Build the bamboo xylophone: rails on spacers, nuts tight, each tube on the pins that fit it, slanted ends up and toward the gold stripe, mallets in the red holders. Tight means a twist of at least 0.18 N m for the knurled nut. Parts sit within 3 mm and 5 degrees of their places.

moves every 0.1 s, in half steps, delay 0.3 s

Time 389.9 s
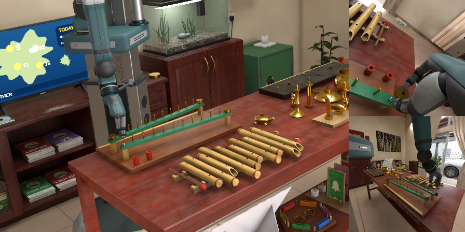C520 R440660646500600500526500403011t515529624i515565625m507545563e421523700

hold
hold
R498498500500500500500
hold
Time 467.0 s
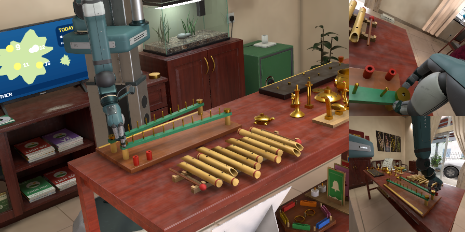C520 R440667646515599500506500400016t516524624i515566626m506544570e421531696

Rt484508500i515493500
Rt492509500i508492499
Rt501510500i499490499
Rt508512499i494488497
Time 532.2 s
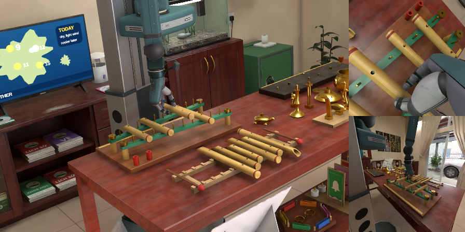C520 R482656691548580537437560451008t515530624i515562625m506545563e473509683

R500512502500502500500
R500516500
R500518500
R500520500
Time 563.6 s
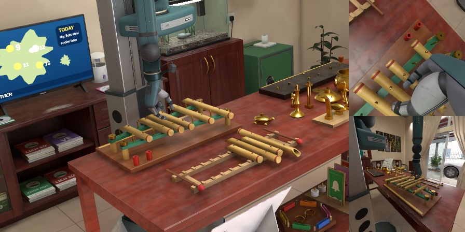C520 R483653670548580536436560452019t515523625i515570626m506543574e475508684

R592500431
R596500437
R597498441
R599500445
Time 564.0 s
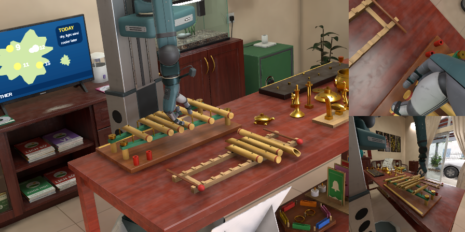C520 R500653654548580537436560452019t515523625i515570626m506543574e487513683

R603500452
R605504456
R598524463
R586548473
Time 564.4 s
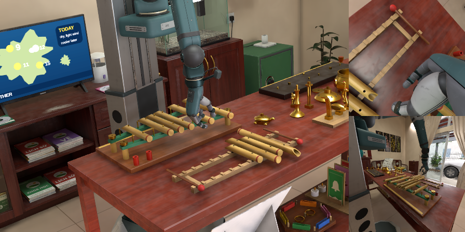C520 R521653642548580537436560452019t515523625i515570626m506543574e498520683

R555566483
R524570493
R506556498
R500536500
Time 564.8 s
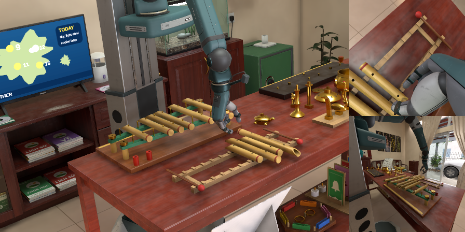C520 R540660635548580537436560452019t515523625i515570626m506543574e507534683

R498518500
hold
hold
hold
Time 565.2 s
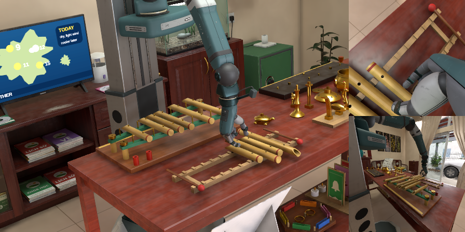C520 R542669635548580537436560452019t515523625i515570626m506543574e508541682

R500510500
R500522500
R500536502
R500542500
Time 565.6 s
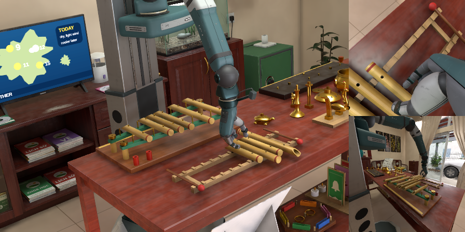C520 R542671635548580536436560452019t515523625i515570626m506543574e508542682

R500538502
R500528500500502500500
R500516500
hold
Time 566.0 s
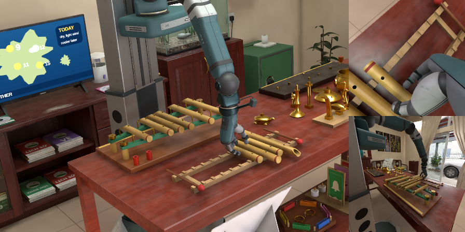C520 R542678635548580536436560452019t515523625i515570626m506543574e508548682

hold
Rt500506500i500494500
hold
Ri500493500
Rt500505500i501493500
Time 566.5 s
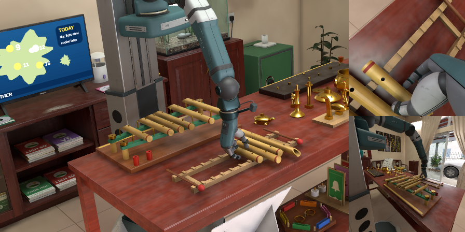C520 R542680635548580536436560452019t515523625i515570626m506543574e508552682

Rt499500500i500498500
Rt500507498i501492497m500500499
Rt501514496i502486495m500500497
Rt502519493i503482493
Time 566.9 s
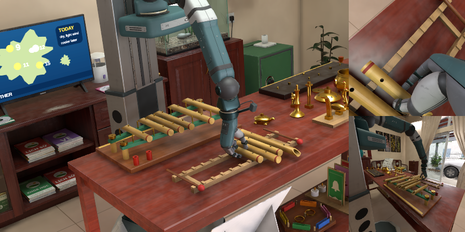C520 R542680635548580536436560452010t515528625i515563626m506543574e508552682

Rt502519494m500500497
Rt502519494i503482494m500500497
Rm500500497
Rm500500497
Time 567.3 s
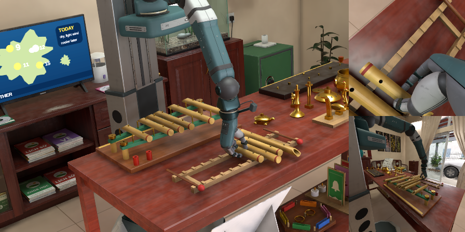C520 R542680635548580536436560452008t515530624i516562625m506543571e508552682

hold
R500498500m500500497
R500488500
R500474500m500500497
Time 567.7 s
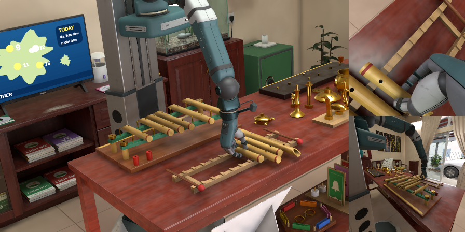C520 R542680635548580536436560452008t515530624i516562625m507544568e508552682

R500450500
R496430500
R484410497m500501498
R464402494
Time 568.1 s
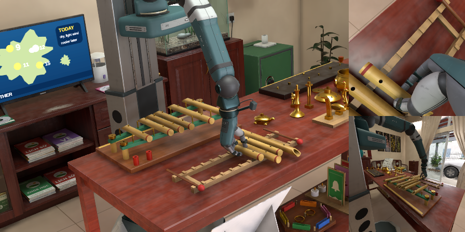C520 R542678635548580536436560452008t515530624i516562625m507544565e508549682

R434416490
R408442489
R392470490
R386488494
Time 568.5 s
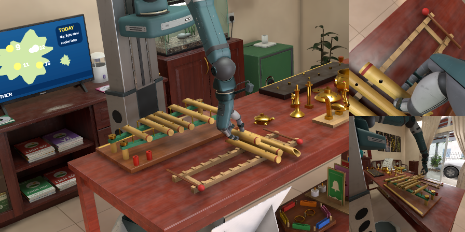C520 R537659634548580535436560452008t515530624i516562625m507545563e503529682

R384498499
R384500505
R383498509
R385500516
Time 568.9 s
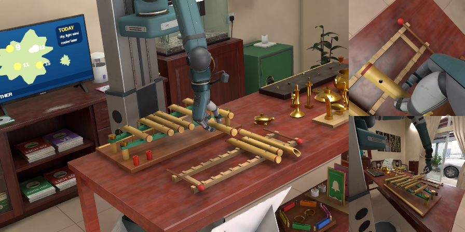C520 R515653632548580536436560452009t515530624i516562625m507545562e490522680

R386500524
R386500530
R388500536
R390500540
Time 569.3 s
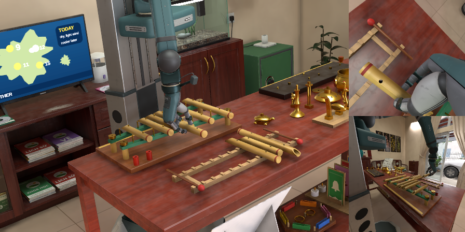C520 R491653634548580536436560452008t515530624i516562625m507545562e476518679

R393500546
R397500550502498500500
R401500557
R404500561
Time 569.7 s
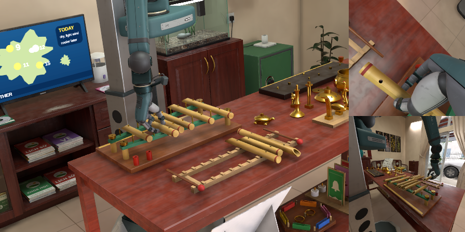C520 R467653642548580536436560452008t515530624i516562625m507545562e461515681

R417500559t503519494
R433502552
R460510534
R483518517
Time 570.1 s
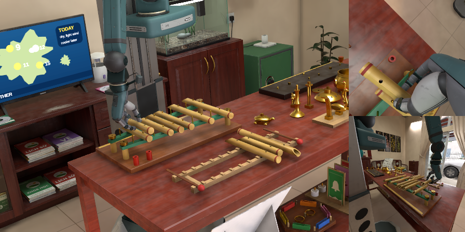C520 R449653652548580537436561452008t515530624i516562625m507545562e450513684

R496514504
hold
hold
hold
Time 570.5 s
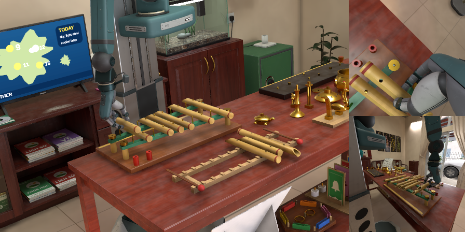C520 R440655660548580537436561452008t516530624i516562625m507545562e442513686

R500502500
R498506502
R498510502498500500500
R498510502
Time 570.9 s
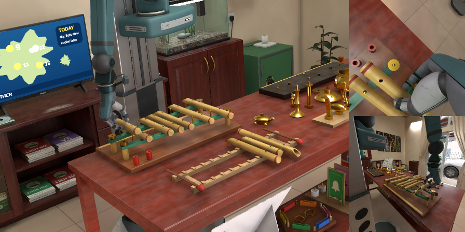C520 R440656660548580537436561452008t516530624i516562625m507545562e442514686

R500510500
R500510500
R500512500
R500512500
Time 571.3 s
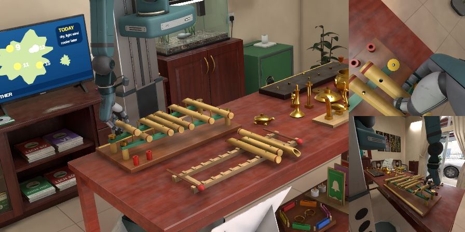C520 R439657660548580536436560452008t516530624i516562625m507545562e441515685

R500512500
R500512500
R500512500
R500512500
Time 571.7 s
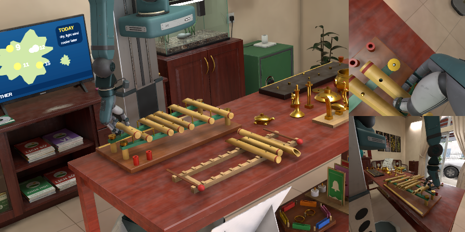C520 R439660660548580536436560452009t517530624i516562625m507545562e441517685

R500512500
R500512502
R500512502
R500512500
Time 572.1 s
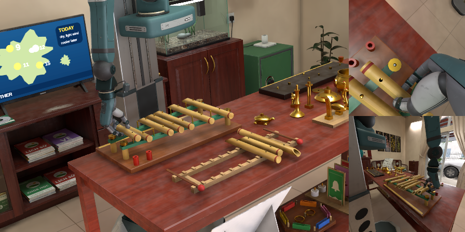C520 R439662660548580536436560452008t517530624i516562626m507545562e441520684

R502512500
R502508502
hold
hold
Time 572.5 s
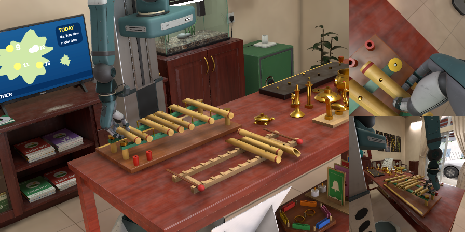C520 R439665660548580536436560452008t517530624i516562626m507545562e440522683

Rt501515496i502485495
Rt501506498i501493498
Rt500499500i500501500
Rt500497500i500503500
Rt500495500i500504500
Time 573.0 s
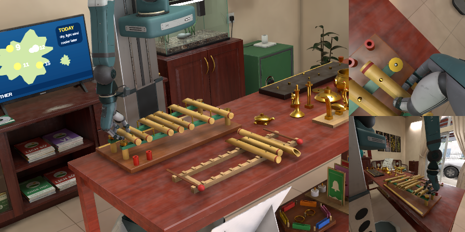C520 R439666660548580536436560452008t517530624i516562626m507545562e440522683

Rt500493500i500507499m500499504
Rt499496500m500498507
Ri500503500m500498507
Rm500500506
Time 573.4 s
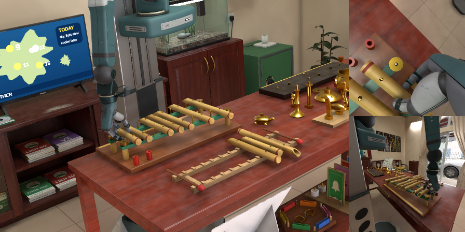C520 R439666660548580536436560452015t517526624i516566626m507545563e440522683

Ri499499500m500501505
hold
hold
R500490500
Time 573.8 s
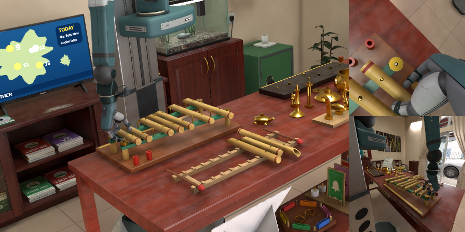C520 R439666660548580536436560452019t516523624i516571626m507543571e440522683

R500476498
R502454496
R510440493
R540448472m499500501
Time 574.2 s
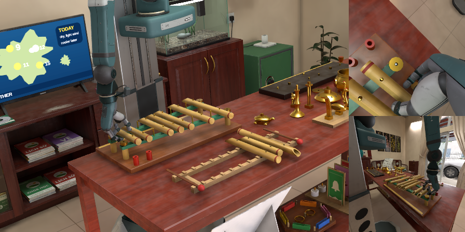C520 R439665660548580536436560452019t516523624i515570625m507543573e440522683

R569468450
R592488439m500500501
R598496439
R601500446
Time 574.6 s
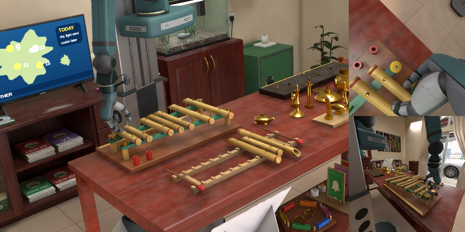C520 R444654656548580536436560452019t516523624i515570625m506543574e448513684

R603500452
R607500458
R608500464
R610500470
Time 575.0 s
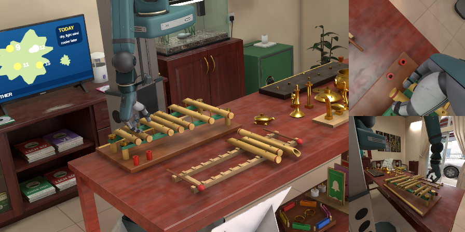C520 R465653644548580536436560452019t516523624i515570625m507543574e462515680

R610500474
R611498480
R613500486
R615500492
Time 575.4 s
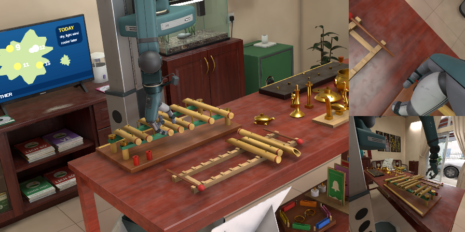C520 R487653637548580536436560452019t516523624i515570625m507543574e477518679

R614500496
R614500502
R614500508
R611500514
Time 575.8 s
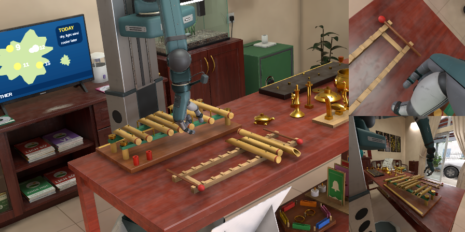C520 R511653635548580536436560452019t516523624i515570625m507543574e491521681

R611504518
R601526522
R587548521
R555566513
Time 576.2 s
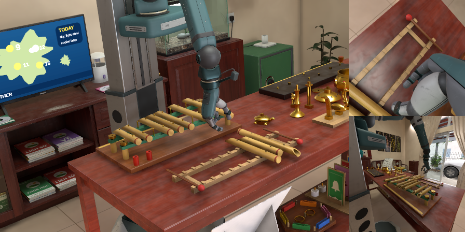C520 R534653637548580536436560452019t516523624i515570625m507543574e505524684

R526568505
R506554502
R500536500
R500516500
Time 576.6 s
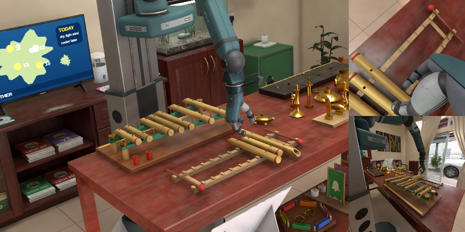C520 R549664640548580536436560452019t516523624i515570625m507543574e513537685

hold
hold
R498500500
R498502500
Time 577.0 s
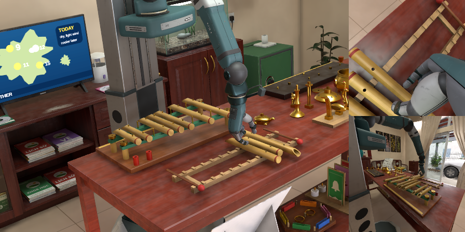C520 R550670641548580536436560452019t516523624i515570625m507543574e513541685

R500510500
R500522500
R498536502
R498542500
R500538500
